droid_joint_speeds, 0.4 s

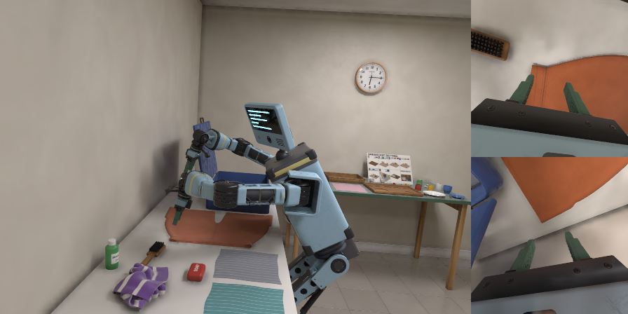R joints 139 29 -91 76 -91 92 -123, 646 -193 270, 32 -6 -95, 19 98 0, 60. L joints 122 31 -93 87 80 -80 58, 622 160 91, 25 0 -97, 1 -100 1, 60. Torso joints 364. Base. Camera 273 1685 662, 6 -99 -16, -100 -7 6

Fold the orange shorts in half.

[-0.32, -0.01, -0.07, -0.13, -0.20, -0.39, -0.36, 0.45, -0.04, -0.01, -0.01, -0.03, -0.03, 0.04, -0.01, 0.45, 0.000, 0.000, 0.000, 0.000]
